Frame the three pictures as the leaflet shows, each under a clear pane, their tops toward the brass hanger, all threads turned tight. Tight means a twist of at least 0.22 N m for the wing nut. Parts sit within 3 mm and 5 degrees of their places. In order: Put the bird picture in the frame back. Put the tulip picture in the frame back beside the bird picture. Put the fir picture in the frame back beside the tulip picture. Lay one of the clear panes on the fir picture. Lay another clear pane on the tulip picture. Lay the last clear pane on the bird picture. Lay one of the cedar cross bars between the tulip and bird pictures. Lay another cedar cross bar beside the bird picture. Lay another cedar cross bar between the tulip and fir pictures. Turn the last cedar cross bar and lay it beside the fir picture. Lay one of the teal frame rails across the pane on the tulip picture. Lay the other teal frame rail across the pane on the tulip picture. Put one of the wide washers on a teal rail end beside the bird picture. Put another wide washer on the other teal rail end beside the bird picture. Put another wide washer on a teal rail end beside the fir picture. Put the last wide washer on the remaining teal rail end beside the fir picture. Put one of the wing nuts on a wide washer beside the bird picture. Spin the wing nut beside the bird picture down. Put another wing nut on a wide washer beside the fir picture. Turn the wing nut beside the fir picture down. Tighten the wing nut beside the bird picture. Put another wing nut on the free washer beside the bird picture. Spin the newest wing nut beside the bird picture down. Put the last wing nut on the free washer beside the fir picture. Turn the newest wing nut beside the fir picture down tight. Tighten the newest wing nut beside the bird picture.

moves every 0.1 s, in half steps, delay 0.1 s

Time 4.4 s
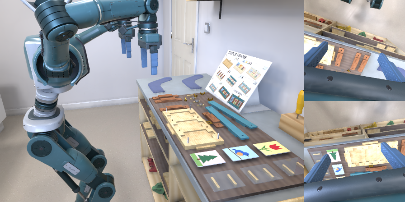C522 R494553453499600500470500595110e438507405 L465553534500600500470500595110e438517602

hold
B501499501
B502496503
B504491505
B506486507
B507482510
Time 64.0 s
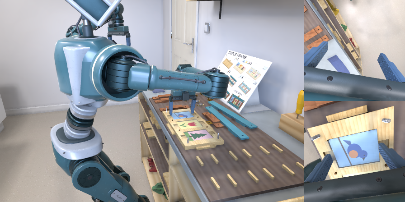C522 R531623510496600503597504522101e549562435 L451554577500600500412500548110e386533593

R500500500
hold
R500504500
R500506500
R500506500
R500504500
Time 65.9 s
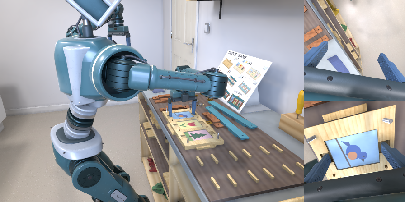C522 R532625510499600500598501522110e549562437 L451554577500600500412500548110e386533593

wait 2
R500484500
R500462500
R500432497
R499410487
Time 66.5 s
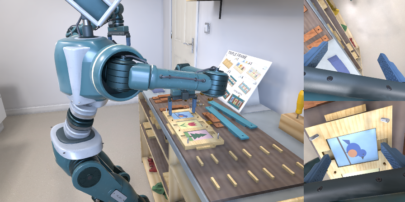C522 R532619510499600499598501522110e550558437 L451554577500600500412500548110e386533593

R504412459
R507428430e506458435
R508452410500500500500
R508468398
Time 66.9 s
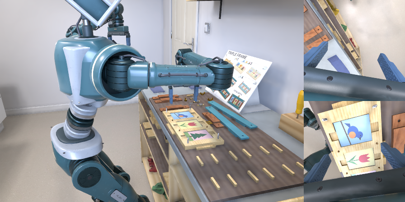C522 R533602499500600500598500522110e551550423 L451554577500600500412500548110e386533593

R509474393
R510476392
R510476392
R510476392
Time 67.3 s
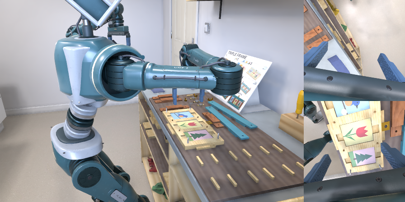C522 R535596476500600500598500522110e546548398 L451554577500600500412500548110e386533593

R509474393
R509476393
R510476394
R510478400
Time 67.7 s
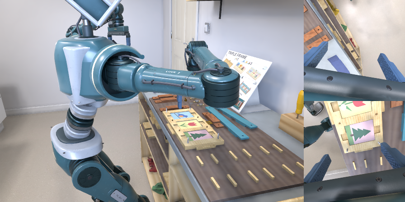C522 R538590452499600500598500522110e533547375 L451554577500600500412500548110e386533593

R507482424
R505488452
R503496476
hold
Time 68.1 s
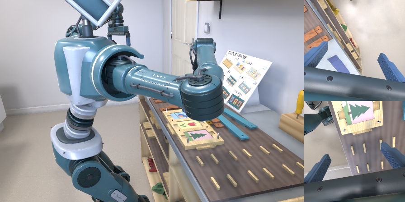C522 R539587438499600500598501522110e523547366 L451554577500600500412500548110e386533593

R500500500
hold
hold
B500500494
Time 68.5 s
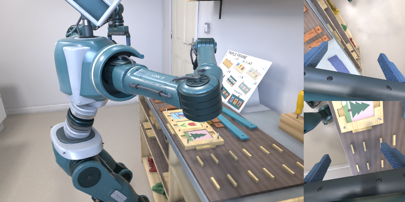C522 R539587437499600500598501522110e523547366 L451554577500600500412500548110e386533593

B500500483
B500501470
B500502458
B501502448
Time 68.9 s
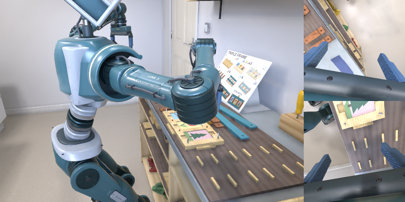C522 R537587431499600500599501516110e514547359 L458554576500600500416500554110e397533597

B501503440
B500503433
B500503428
B500503425
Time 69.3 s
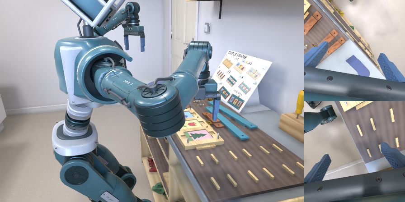C522 R528587413499600500600501496110e491547346 L478554570500600500427500569110e423533603

B501503425
B501503427
B500503431
B500503436
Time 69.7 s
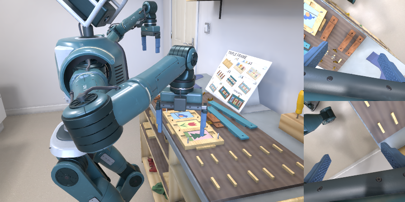C522 R513587393499600500597501474110e461547337 L500554558500600500445500584110e453533602

B500502443
B500502453
B500502464
B500501475
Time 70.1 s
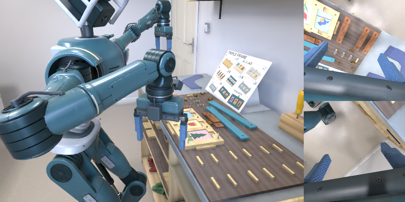C522 R499587382499600501591501458110e441547335 L513554546500600500459500591110e473533599

B500500487
hold
hold
hold
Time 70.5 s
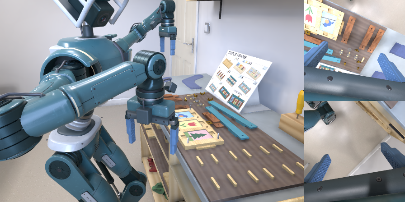C522 R496587380499600500589501455110e438547335 L516554544500600500463500593110e476533598

hold
L500502500500500500489
L500508503500494500500
L501516507500488500500
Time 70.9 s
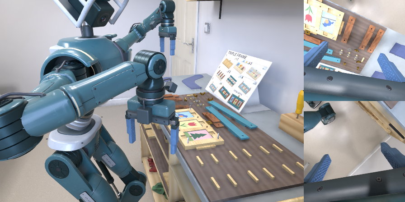C522 R496587380499600500589501455110e438547335 L516554544500600500461500592101e475533598

L501530513500480500500
L502544517500472500500
L503552521500466500500
L504554523500462500500
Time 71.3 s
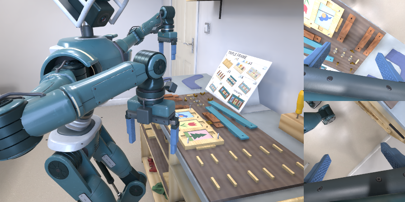C522 R496587380499600500589501455110e438547335 L516563548500600500443500582099e471539600

L504554523500462500500
L503554524501464501500
L502552523500464500500
L503554521500462500500
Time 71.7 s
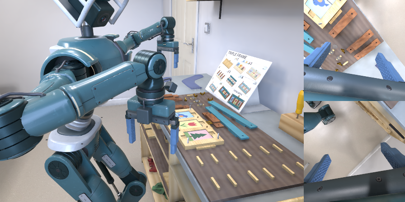C522 R496587380499600500589501455110e438547335 L517575553500600500422500563099e466545602

L504554523500462500500
L503554524500464500500
L502554523500464500500
L503554521501462499500
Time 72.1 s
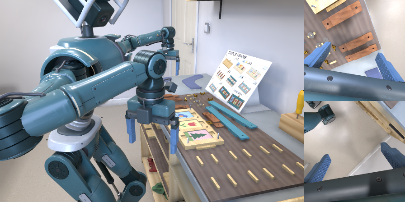C522 R496587380499600500589501455110e438547335 L517587558500600500408500538099e460550603

L504554523503462500500
L503554524500464500500
L502554523500464500500e480516499
L502552523500462500500e482516500
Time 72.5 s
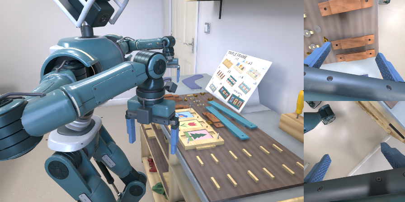C522 R496587380499600500589501455110e438547335 L518599563499600501401499510099e455553603

L504552523501464499500e484510501
L503554524501464499500e484508501
L502554520500468500500
L502554514500476500500
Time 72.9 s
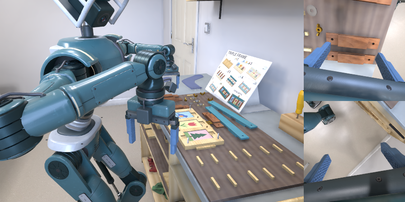C522 R496587380499600500589501455110e438547335 L518611568500600501401500483099e452554603

L502548509500488500500
L500538503501496499500
L500520500
hold
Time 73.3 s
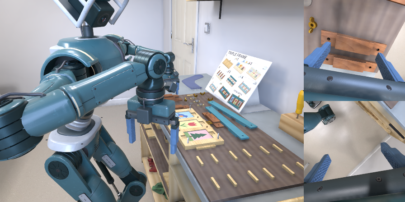C522 R496587380499600500589501455110e438547335 L519619569500600501403500478099e453554603

L500500500
hold
L500502500
L499508499
L500518497
L501522499
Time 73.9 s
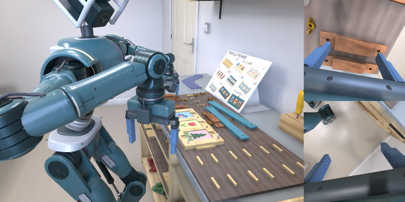C522 R496587380499600500589501455110e438547335 L519621569500600501402501478099e453554603

L500524500
L500520500
L500514500
L500508500
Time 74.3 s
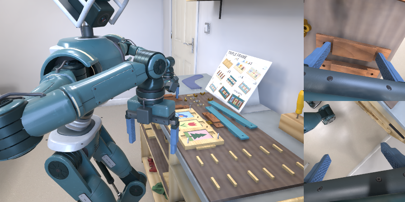C522 R496587380499600500589501455110e438547335 L519626569500600501403500478099e454553603

hold
hold
L501500499500502500482
hold
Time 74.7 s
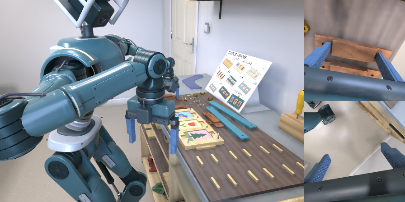C522 R496587380499600500589501455110e438547335 L519626569500600501402501478096e455553603

L500500500
hold
hold
hold
L500486500
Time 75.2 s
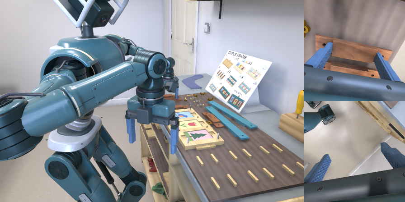C522 R496587380499600500589501455110e438547335 L519626569500600501402501479090e455553603

L501468499
L502448490
L504436478
L510450451
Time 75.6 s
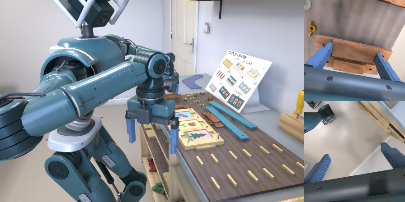C522 R496587380499600500589501455110e438547335 L519616566501600501402501478090e454553603

L517474426
L520490412501500501500
L522496405
L521500403
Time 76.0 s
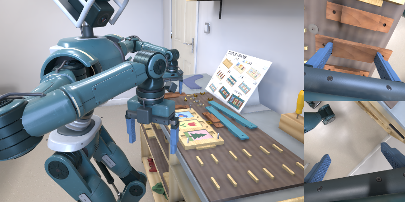C522 R496587380499600500589501455110e438547335 L524612548500600502402500478090e472547601

L521500403e596468460
L522498402e598464447
L524498404e592472441
L521500403500498500500e587480435
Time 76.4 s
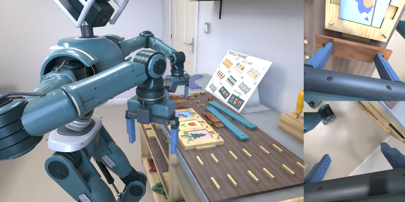C522 R496587380499600500589501455110e438547335 L529612526500600501402500479090e494540590

L521500403
L522498405
L522500408
L517512423500500497500
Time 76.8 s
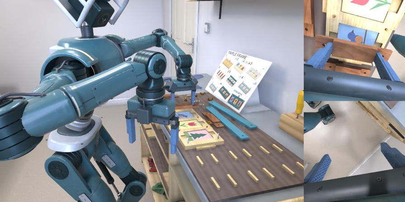C522 R496587380499600500589501455110e438547335 L533613505499600501402500478090e511537573

L513522445
L507528472
L502530493
L501520501
